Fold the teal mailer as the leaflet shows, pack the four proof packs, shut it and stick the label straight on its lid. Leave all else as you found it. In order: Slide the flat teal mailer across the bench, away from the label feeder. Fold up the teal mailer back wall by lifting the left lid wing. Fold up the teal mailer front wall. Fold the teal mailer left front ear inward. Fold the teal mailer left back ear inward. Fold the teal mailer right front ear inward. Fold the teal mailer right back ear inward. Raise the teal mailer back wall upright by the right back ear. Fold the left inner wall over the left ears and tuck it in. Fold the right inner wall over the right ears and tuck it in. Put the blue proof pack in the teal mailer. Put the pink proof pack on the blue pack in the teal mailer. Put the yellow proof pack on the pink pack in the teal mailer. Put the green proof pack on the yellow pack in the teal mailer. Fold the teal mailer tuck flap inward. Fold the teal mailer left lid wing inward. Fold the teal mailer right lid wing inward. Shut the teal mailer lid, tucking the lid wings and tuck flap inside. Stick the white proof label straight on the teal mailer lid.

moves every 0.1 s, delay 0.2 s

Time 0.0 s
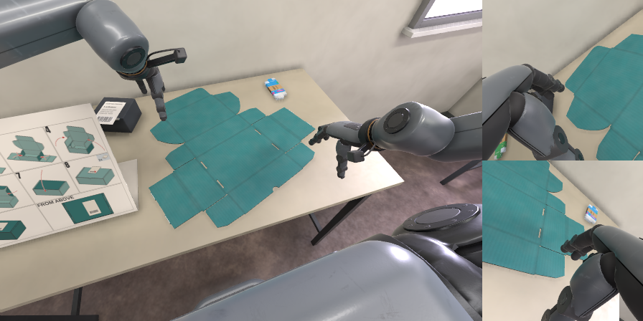C554 R560610335500600500466500594096t517487622i529606624m506607625r482607621e601498262 L450587360500600499533499406096t517513622i529394623m506393625r482393621e397532272 E480554

hold
E508497
E530491
E561481
E595471
E622462
E641456
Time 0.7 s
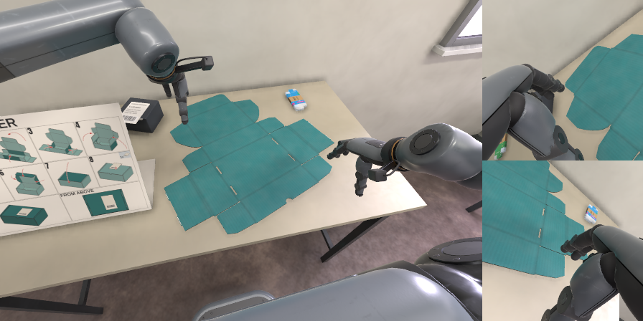C551 R574611325500600500480500598096t517487622i529606624m506607625r482607621e604498247 L470588366500600499519499402096t517513622i529394623m506393625r482393621e404533287 E489551

E648454
E643456
E626461
E598469
E563480
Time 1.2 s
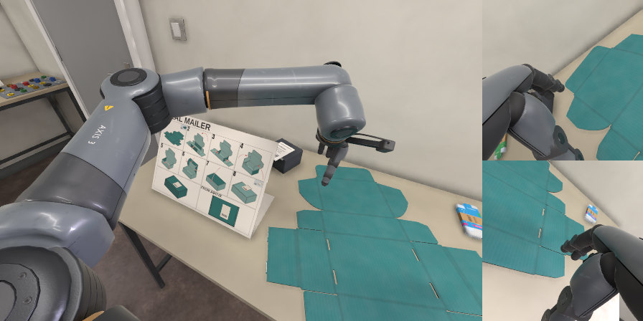C538 R619615249500600500552500586096t517487622i529606624m506607625r482607621e588503171 L570592350499600500448499415096t517513622i529394623m506393625r482393621e467538337 E531538

hold
hold
hold
hold
hold
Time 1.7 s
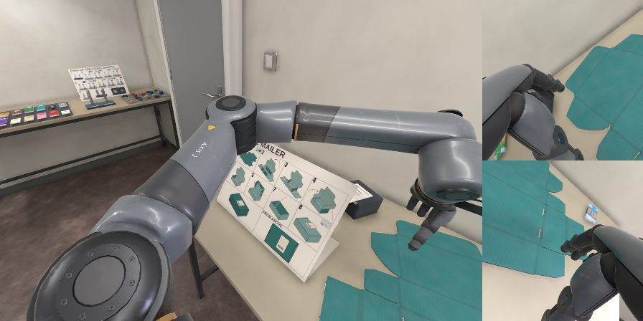C533 R620617216500600500574500568096t517487622i529606624m506607625r482607621e569505149 L601594326499600500426499433096t517513622i529394623m506393625r482393621e499540342 E548533

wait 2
E490503
E467511
E434522
E401532
E374540
E358545
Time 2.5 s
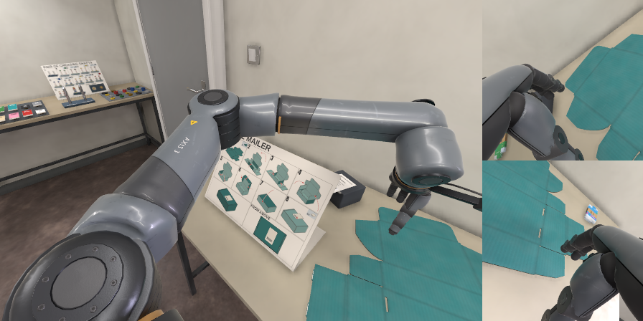C535 R620617229500600500566500575096t517487622i529606624m506607625r482607621e577504157 L589594337499600500434499425096t517513622i529394623m506393625r482393621e486539341 E541535

E355547
E364544
E385537
E416527
hold
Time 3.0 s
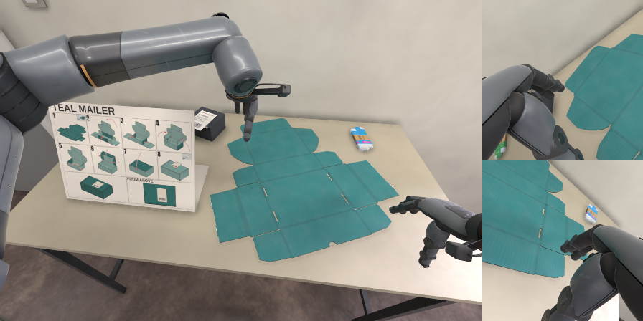C548 R591612308500600500500500600096t517487622i529606624m506607625r482607621e605499226 L497589369500600499499499400096t517513622i529394623m506393625r482393621e417534305 E500548

hold
hold
hold
hold
hold
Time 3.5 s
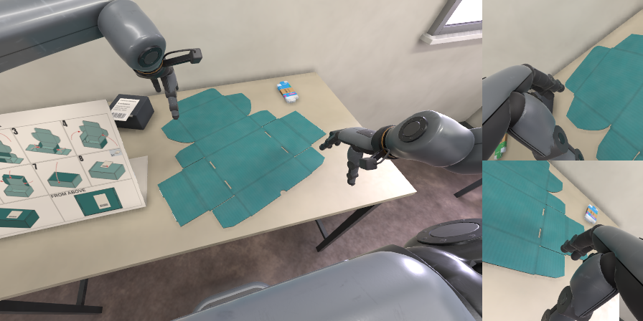C554 R565610332500600500471500596096t517487622i529606624m506607625r482607621e603498256 L458587363500600499528499404096t517513622i529394623m506393625r482393621e399532278 E484553

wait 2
R500499503501500500500
R499498509503499500500
R497496517505497500500
R496494525507496500500
R495491532509496499500e514515510
R495488540512495499500e516519512
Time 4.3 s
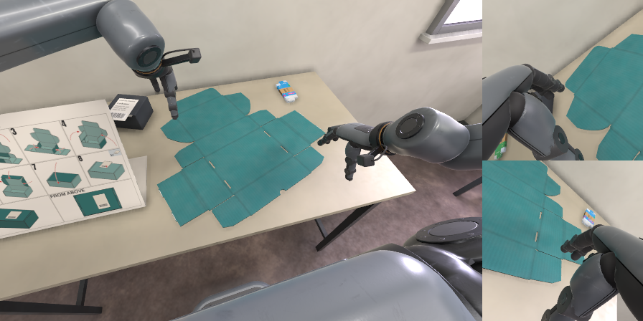C554 R565609336500600504469496595096t517487622i529606624m506607625r482607621e604499258 L458587363500600499528499404096t517513622i529394623m506393625r482393621e399532278 E483553

R495486546514495499500e517523516
R494483552515496498500e518527519
R493480556516498498500e518531521
R494479558516500497500e516535524
R496477559516501497500e514539526
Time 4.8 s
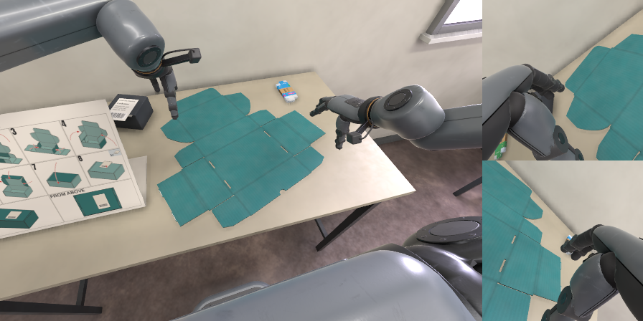C554 R562602359501597526461476589096t517487622i529606623m506607625r482607621e612510266 L458587363500600499528499404096t517513622i529394623m506393625r482393621e399532278 E483553

R498477559515503496500
R500479558512505496500
R503484555509507496500
R505488551505508496500e497547531
R506493546501508496500e493549530
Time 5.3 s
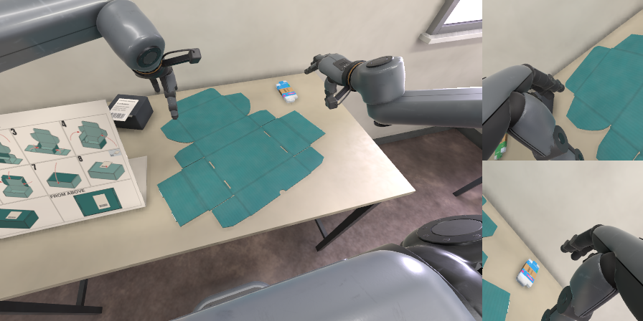C554 R561590391507587550462456582096t517487622i529606623m506607625r482607621e618530280 L458587363500600499528499404096t517513622i529394623m506393625r482393621e399532278 E483553

R507501540497508496500e487547530
R507510533493507496500e483546527
R504517526489505497500e479542526
R500525519485502497500e475540525
R494529512482498498500e472536523
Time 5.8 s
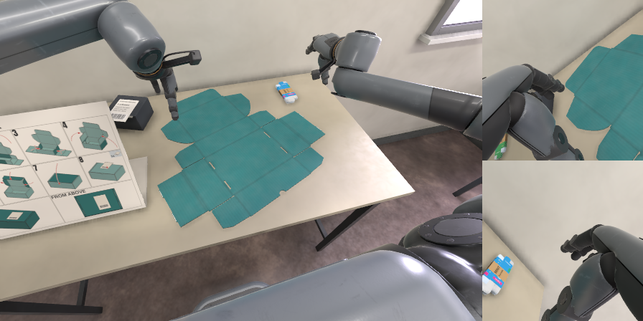C554 R565589414520586547472460587096t517487622i529606623m506607625r482607621e613556296 L458588363500600499528499404096t517513622i529394623m506393625r482393621e399533278 E483553

R488534504481495500500e471533520
R482535498481492502500e471529517
R477535494482489503500e471525514
R473532491483488504500e472521512
R472528488485487505500e475517510
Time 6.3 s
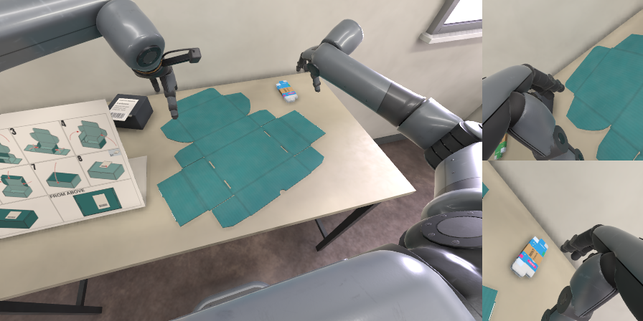C554 R562605419519597517467490594096t517487622i529606623m506607625r482607621e599573308 L458587363500600499528499404096t517513622i529394623m506393625r482393621e399532278 E483553

R473524487487488505500e478515507
R477519489490489504500e481511505
R481514491493491504500e485508504
R487509493495494503500e491504502
R493504496498497502500e495503501
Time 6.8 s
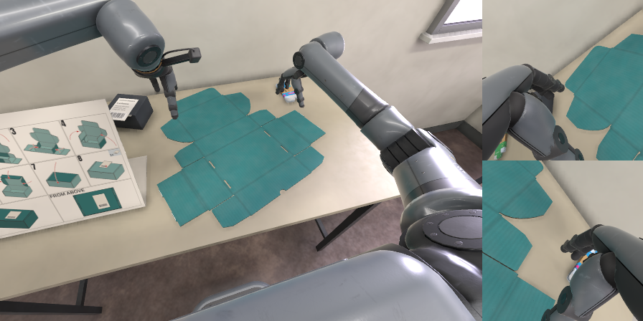C554 R548620412510599494447510584096t517487622i529606623m506607625r482607621e586582313 L458587363500600499528499404096t517513622i529394623m506393625r482393621e399532278 E483553

hold
hold
hold
hold
L502500499500500498500
L508502499500499495500
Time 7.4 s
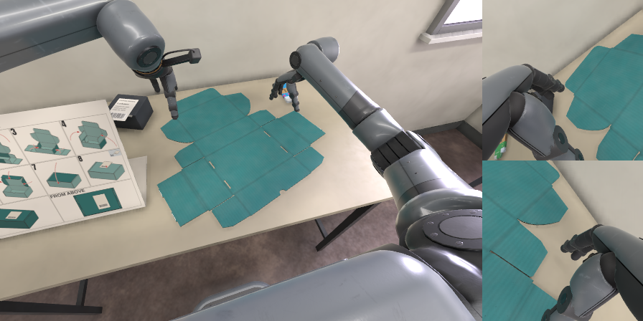C554 R544623410507599491441512580096t517487622i529606623m506607625r482607621e583584313 L458587363500600499528499404096t517513622i529394623m506393625r482393621e399532278 E483553

L515503498501497491500
L522504497501496486500e500504501
L529504496500495481500e501501501
L535504494499494476500e500504501
L541502492498492472500e499508501
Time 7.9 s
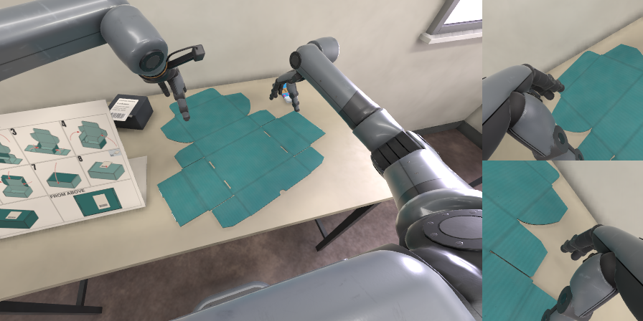C554 R544623410507599491441512580096t517487622i529606623m506607625r482607621e583584313 L466589362517599500532495405096t517513622i529394623m506393625r482393621e399534278 E483553

L545499491496489468500e500510502
L547496490493487464500e500511502
L548491488490485460500e499512501
L547485487486483457500e498512500
L545480488482481454500e498513500
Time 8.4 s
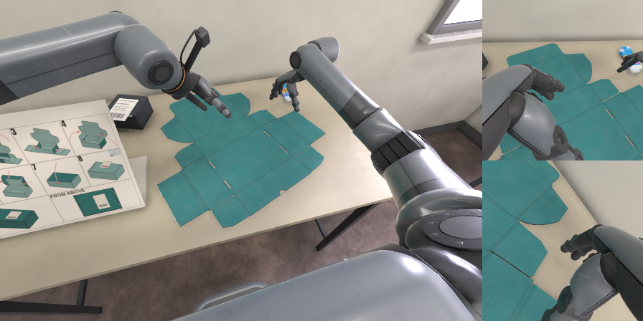C554 R544623410507599491441512580096t517487622i529606623m506607625r482607621e583584313 L491587357568574502539466415096t517513622i529394623m506393625r482393621e399538279 E483553

L540475490478479452500e500513501
L534472492474479451500e499515500
L527470495470479450500e498517500
L518470499466478449500e500517501
L510472502463479448500e500517500
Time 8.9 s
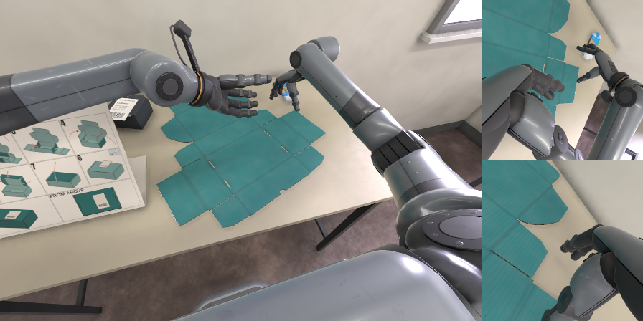C554 R544622410507599491441512580096t517487622i529606623m506607625r482607621e583584313 L514571353598501521511413452096t517513622i529394623m506393625r482393621e399544280 E483553

L503477505461480448500e501518500
L496483509460481449500
L490488511459482450500e501518499
L486495512459483450500e500517498
L484501511461484451500e502516499
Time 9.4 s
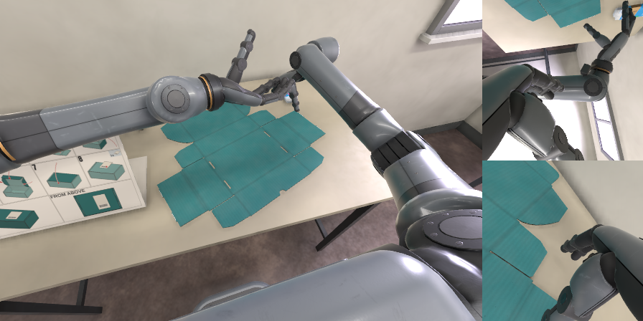C554 R544623410507599491442512580096t517487622i529606623m506607625r482607621e583584313 L515558358554458573433426506096t517513622i529394623m506393625r482393621e399553279 E483553

L482507510463484453500e501516498
L482511509465485455500e501514498
L482515508468486457500e500514497
L482516506472486460500e502513498
L483518504475486464500e500512497
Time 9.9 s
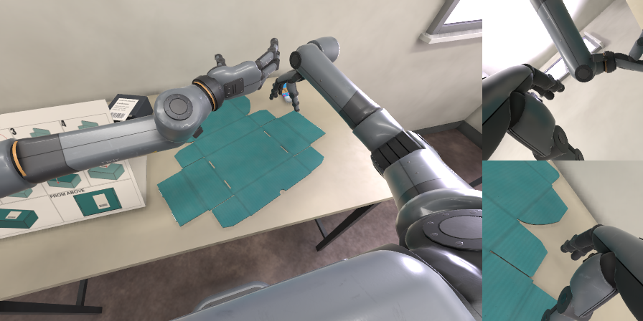C554 R544623410507599491441512580096t517487622i529606623m506607625r482607621e583584313 L504562365504499600401512504096t517513622i529394623m506393625r482393621e399561279 E483553

L485518502478487468500e501510498
L487518501481488472500e501509498
L489516500484490476500e501508498
L491514500487491480500e501505499
L492511500490492485500e501505499
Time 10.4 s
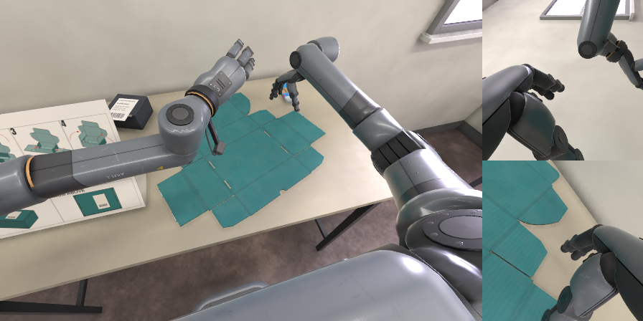C554 R544623410507599491441512580096t517487622i529606623m506607625r482607621e583584313 L495573366493543590429561465096t517513622i529394623m506393625r482393621e399567277 E483553

L495508499493494489500e501505499
L497505499496497493500e500502499
hold
L500500500500499500500
L500500500
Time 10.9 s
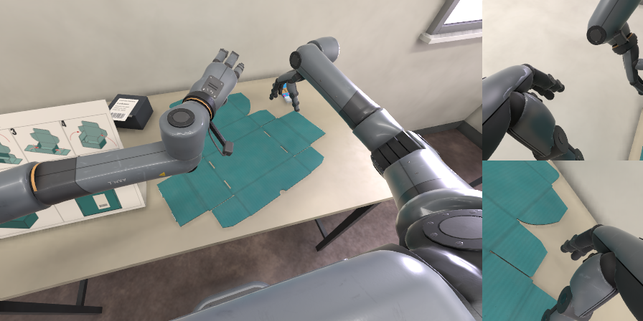C554 R544623410507599491442512580096t517487622i529606623m506607625r482607621e583584313 L492578366495557582448569449096t517513622i529394623m506393625r482393621e399569276 E483553

hold
Rt500501500i500499500m500499500r500499500
R499500499499500500500t500506502i499494501m500493500r501493500 L496505497498497498500
Rt500511502i499489501m500488500r501488500 L490512494496493496500
Rt500515501i499486501m500488500r501489500 L486518491494489494500
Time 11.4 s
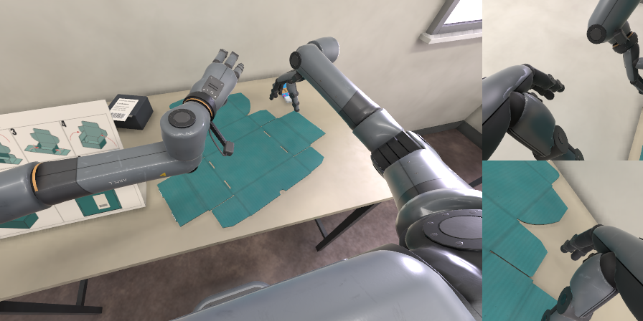C554 R544623410507599490442512580096t517488622i529605624m506606625r482606621e583584313 L492579366494557582449569449096t517513622i529394623m506393625r482393621e400569277 E483553

Rt500513500i499488500m500488500r501489500 L483523489493487492500
Rt500509499i499488500m500488500r501488500 L481525488492485492500e501516493
Rt500510500i499489500m500488500r501488500 L480525488492485492500e501515493
Rt500513500i499488500m500488500r501488500 L481524488492485492500e502516492
Rt500504500i500499500m500500499r501494500 L480524488492485492500e502517491
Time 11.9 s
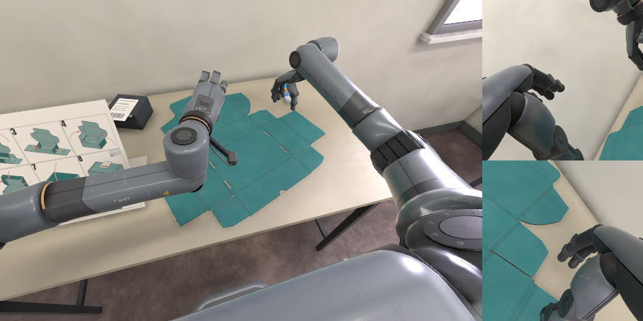C554 R544623410507599490441513580064t517506623i527585625m506587625r484587621e583584313 L483590360485568572471566431096t517513622i529394623m506393625r482393621e400576273 E483553

Rt500514498i500494499m500498499r500495500 L480524488492485492500e502516491
Rt499500500i500497500m500496500 L481525489492485492500e503516491
Rt500503500m500496501r500497500 L481525489492485492500e503515491
Rm500496501 L480525489492485492500
Rt501510499i500495499m500498500 L480525488492485492500
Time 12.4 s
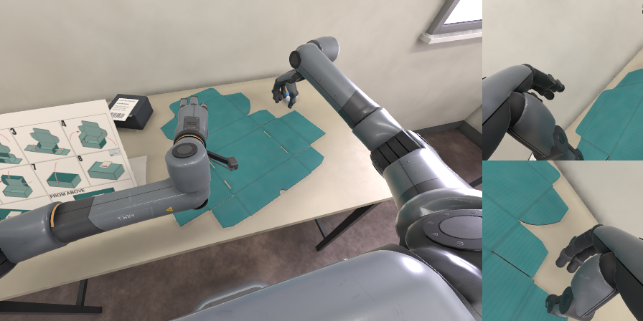C554 R544623410507599490441512580042t517518623i526576625m506579624r485577621e583584313 L472604353479581555502557418096t517513622i529394623m506393625r482393621e401585268 E483553

Rt500499500i500499500m500499500 L479525489492485492500
Rt500499500i500501500m500499500 L480524489493485492500
Rm500499500 L480524489492485492500e502511489
Ri500501500 L479525489492485492500e501510489
L479525489492485493500e501510488
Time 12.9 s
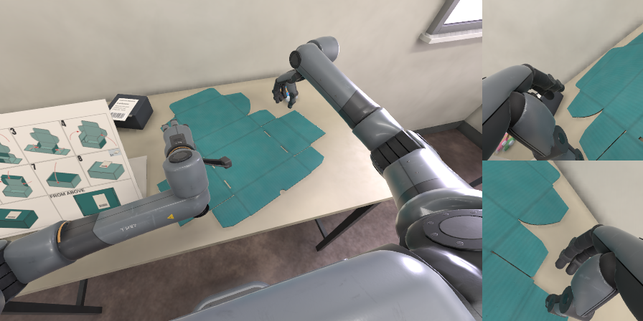C554 R544623410507599490441512580039t517519623i526574625m506576625r485576621e583584313 L462617346480591537533542416096t517513622i529394623m506393625r482393621e402593262 E483553

L482522490493487494500
L487516492495491495500
L492509495497495497500
hold
L500500500500499500500
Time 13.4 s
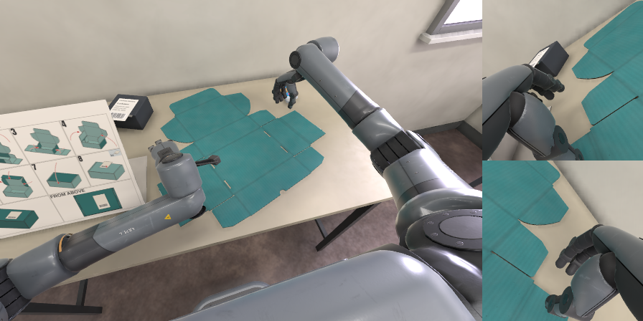C554 R544623410507599490442512580040t517519623i526575625m506576625r485576621e583584313 L453629341485596522556526421096t517513622i529394623m506393625r482393621e402599256 E483553

hold
hold
Lt509495502i500496498m500499500
Lt540471501i502485493m500489498r500496499
Lt559440486i503476486m500478494r499485494
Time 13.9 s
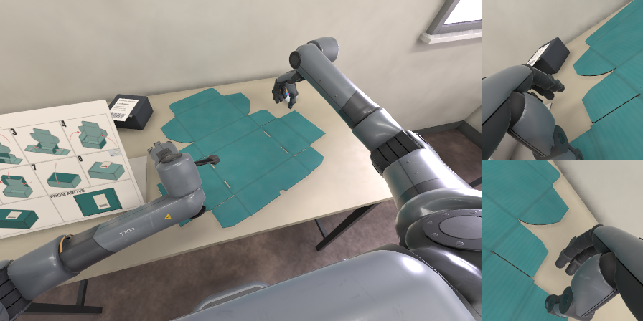C554 R544623410507599490441512580040t517519623i526575625m506576625r485576621e583584313 L452629341485597521557526422096t517513622i529394623m506393625r482393621e403599255 E483553

Lt549416465i503470479m500466486r498477488
Lt507412453i503474477m500471485r497474484
Lt484440465i502485486m500481487
Lt484473484m500490491r499489491
Lt490492496i500502501m500496496
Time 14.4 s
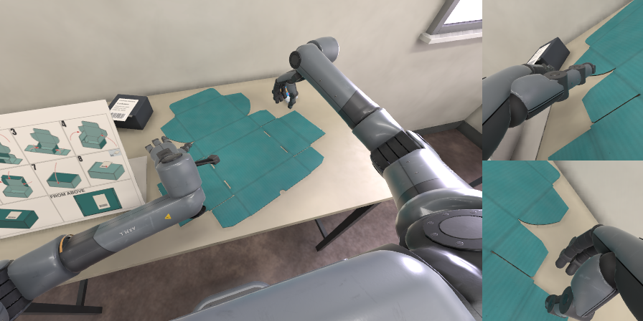C554 R544623410507599490441512580040t517519623i526575625m506576625r485576621e583584313 L452629341485597521557526422040t579416584i533362602m506356610r479366607e403599255 E483553

Lt497499500i498522513m500511507r500503502
Lt499501502i495545513m500537515r502524512
Lt503504503i495547504m500553508r504547510
Lt503504503i497536495m500545499r504549500
Lm500526494r503536492
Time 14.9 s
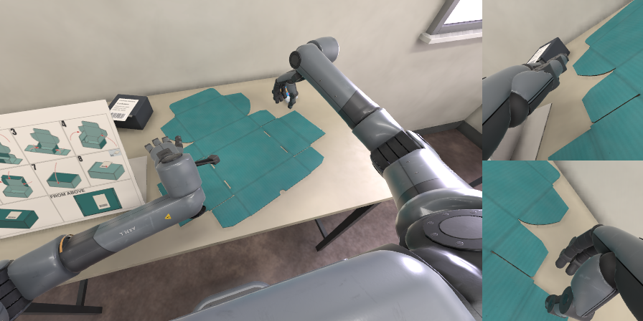C554 R544623410507599490442512580040t517519623i526575625m506576625r485576621e583584313 L452629341485597521557526422001t564401577i530392613m506376618r480375611e403599255 E483553

Li499507497m500510497
Li500503498m500506497
hold
R501508499 L501508500i500501499
R503520498 L502520499500501500500
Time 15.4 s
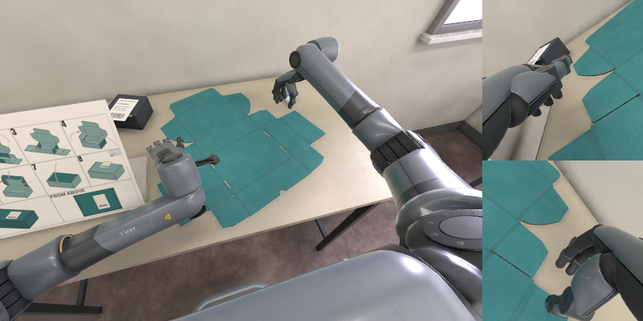C554 R544623410507599490442512580040t517519623i526575625m506576625r485576621e583584313 L452629341485597521557526422000t566405579i527418605m506414612r484421606e403599255 E483553

R504528496 L503528498
R504528497 L503529498e502505496
R504520497500501500500 L503520499
R502508499 L501508499
R500501500
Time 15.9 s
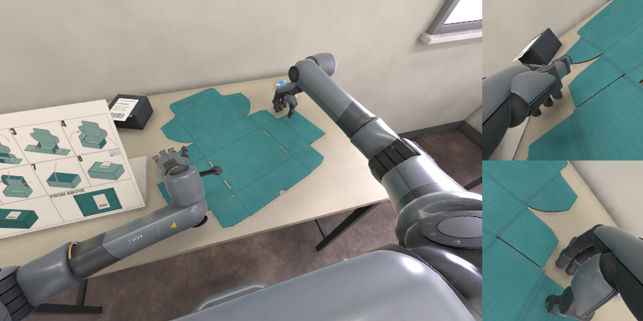C554 R545634409507599489442513580040t517519623i526575625m506576625r485576621e583587311 L453641340485597521556526421000t566405579i527419605m506415611r484421606e404601253 E483553

hold
hold
R500501500 L500501500
R500503500 L500503500
R500505499 L500505500
R500505500 L500505500
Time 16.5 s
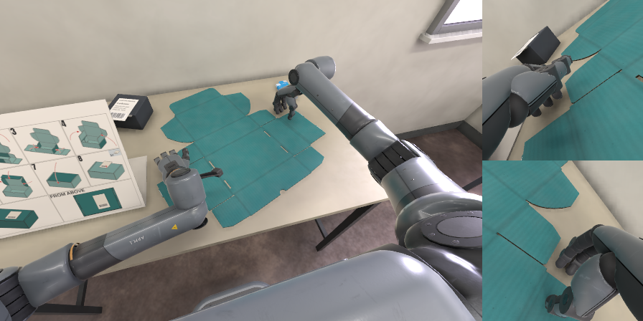C554 R546635409507599490442512581040t517519623i526575625m506576625r485576621e583588310 L454642340485597521556526422000t566405579i527419605m506415611r484421606e404602253 E483553

R500500500 L500500500
hold
hold
hold
hold
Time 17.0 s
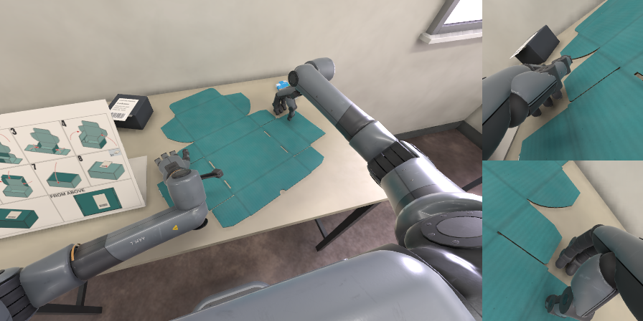C554 R546636409507599490442512581039t517519623i526574625m506575625r485576621e583588310 L454643340485597521556526422000t566405579i527419605m506415611r484421606e404602253 E483553

hold
Ri500501500
L500501500
L500503500
L500504500
L500505500
L500505500
L500500500
hold
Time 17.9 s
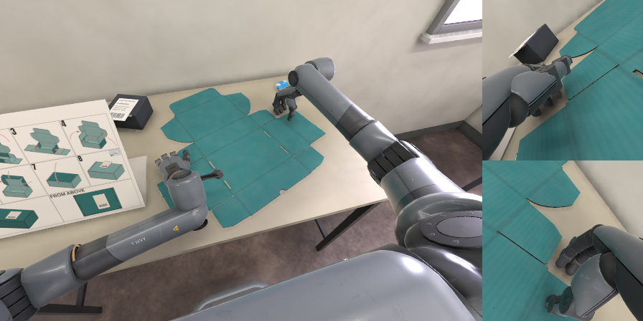C554 R546636409507599490442512581040t517519623i526575624m506575625r485576621e583588310 L454644340485597521556526422000t566405579i527419605m506415611r484421606e405602253 E483553

Lm500501500
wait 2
Ri500500501
hold
R503501497 L502501496
R506502492 L506502491
R509503488i500499499 L508502490
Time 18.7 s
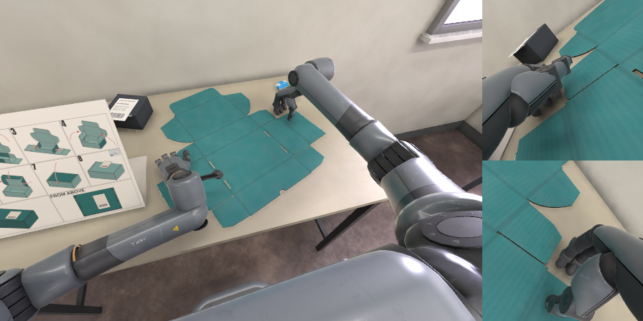C554 R546636409507599490442512581040t517519623i526575625m506575625r485576621e583588311 L454644340485597521556526422000t566405579i527419605m506415611r484421606e405602253 E483553

R511503488500501500500 L507501493500501500500
R514503486500502499500 L507501495500502500500
R517503482500504499500 L508501494499504500500
R521503476499505500500 L510501491499505500500m500502501
R524503472499505500500 L512502489500505500500
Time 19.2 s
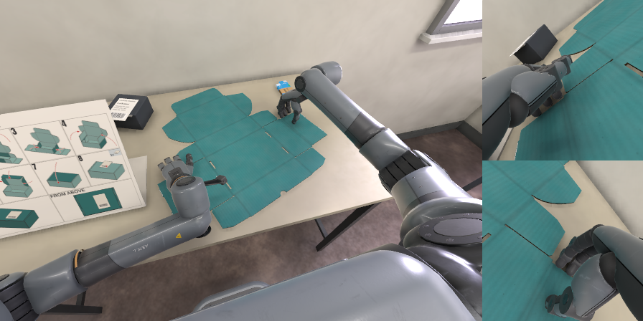C554 R550636404507599491443511582040t517519623i526575624m506575625r485576621e589590305 L457644337485596522555527421000t566405579i527419605m506414610r484421606e405604251 E483553

R527503468499505500500 L514502488500505500500
R527503466499506500500 L514502487499506499500
R527503465498507499500i500498500 L514502486499507499500e496499497
R526503464498507499500m500499500 L513502486499506500500m500503500e496498497
R525503463499506500500 L513502486499506500500e498500496
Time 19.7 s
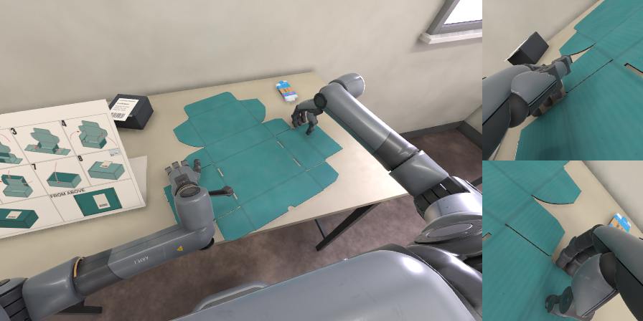C554 R562636389505599491451510587040t517519623i526576624m506575625r485576621e603592290 L463644331487596523547527416000t566405579i527419605m506414611r484421606e405604249 E483553

R525503463499506500500 L513502486499506499500e498500495
R524503462498506499500 L513502485500507499500e497500495
R523503462498506499500 L512502485500507500500
R522503461498506500500 L511502485499506500500
R521503461499507500500 L511502485499506500500
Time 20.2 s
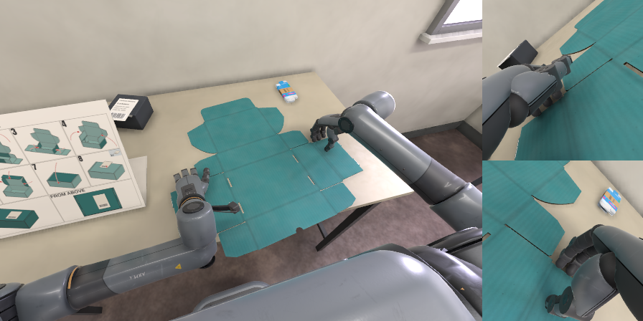C554 R575636370504599490462511592040t517519623i526575624m506575625r485576621e614591269 L470644324490596525537527411000t566405579i527419605m506415611r484421606e403604248 E483553

R519503462499506499500i500499501 L511502484499506500500
R517503464498505499500 L510502485499506499500
R514503468498505500500 L508502487499505499500m500503501
R512503472498505500500i500498500 L506502490499504500500
R509503481 L505502493499503500500e498498500
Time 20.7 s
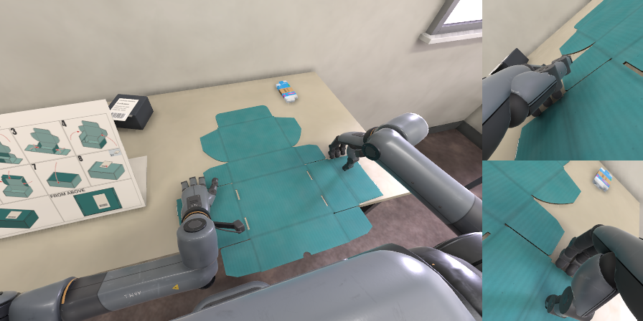C554 R585636351503599490471511595040t517519623i526576625m506575625r485576621e618588248 L475644316493596526527527408000t566405579i527419605m506415611r484421606e402604245 E483553

R505503491 L503503496
Ri500498499m500501500
hold
hold
R500500499 L500500500
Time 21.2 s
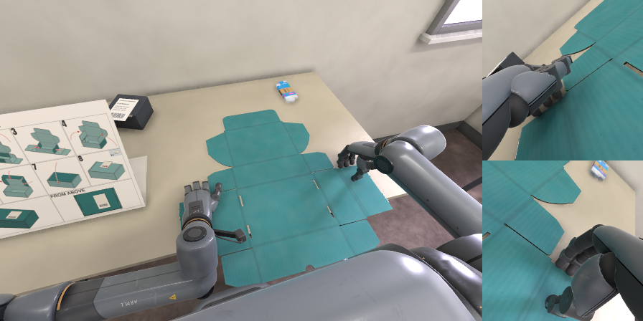C554 R588636343502599489475511596040t517519623i526575625m506575625r485576621e617587239 L477644313494596526523527406000t566405579i527419605m506415611r484421606e401604244 E483553

R500493499e498494500 L500493500e500491500
R500483500e498485500 L500483500m500502500e500482500
R500476500i500501500m500499500e500478501 L500476500m500499500e500477501
R500475500e501477500 L500475499m500498499e500479501
R500478500e500479500 L500478500e500480500
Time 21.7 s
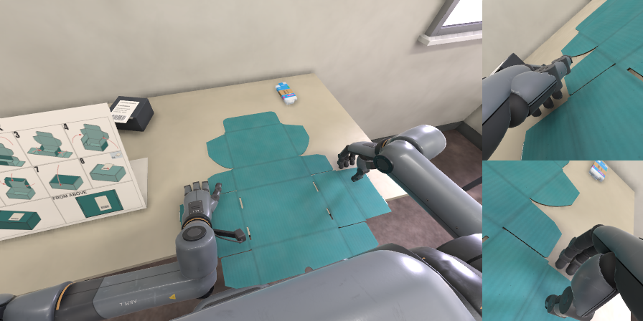C554 R588636343503599488476512596039t517519623i526573624m506576625r485576621e617588238 L477644313494597525523526406000t566405579i527419605m506418611r484421606e401604244 E483553

R500485500e499481500 L500485500e501480499
R500494500e499489499 L500494500m500499500e501488500
R500499500
hold
hold
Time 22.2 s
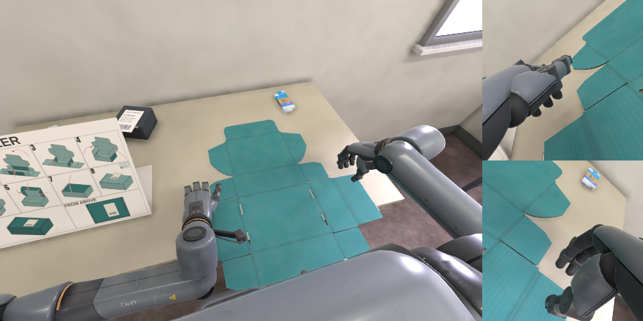C554 R588637343503599488475512596039t517519623i526575624m506575624r485576621e617588239 L477645313494597525523526406000t566405579i527419605m506416611r484421606e401604244 E483553

hold
L500499500 B500500501
B500500506
B500500515
B500500526
B500500536
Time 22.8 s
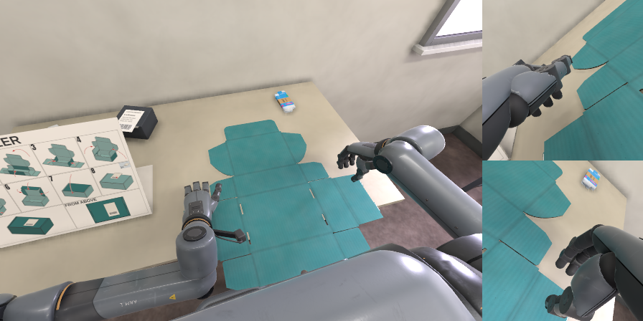C554 R588637343503599488476512596039t517519623i526575624m506575624r485576621e617588239 L477645313494597525523526406000t566405579i527419605m506415611r484421606e401603244 E483553

R498500501 B500500545
L499500500 B500500553
B500500560
B500500566
L499500499 B500500572
